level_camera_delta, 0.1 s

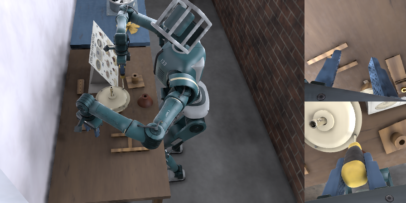R -136 1110 1170, -1 100 -1, -2 1 100, 29. L -244 1090 732, 0 100 1, -82 -1 57, 46. Base. Camera 1371, 2 76 64, 100 -3 0

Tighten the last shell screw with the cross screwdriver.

R500502499499557499471 L500500500 B500500500
